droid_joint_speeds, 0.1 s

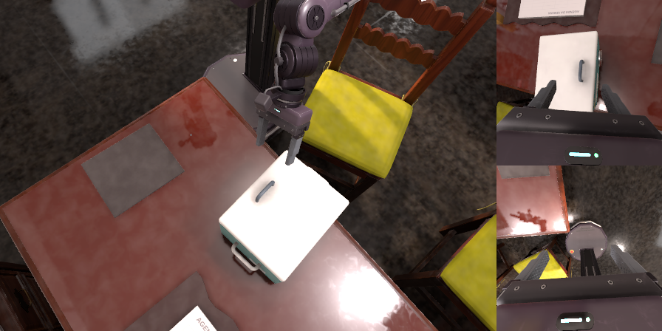R joints 151 0 -105 86 -84 62 170, 371 56 369, 0 0 -100, 0 -100 0, 110. L joints 24 126 -16 104 -69 12 -77, 423 587 311, 42 33 -85, 12 -94 -31, 80. Torso joints 630. Camera 684 771 997, -26 -26 -93, -77 64 3

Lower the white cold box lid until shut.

[0.00, 0.00, 0.00, 0.00, 0.00, 0.00, 0.00, 0.00, 0.07, 0.09, 0.06, 0.02, -0.09, 0.11, -0.01, 0.28, 0.001]
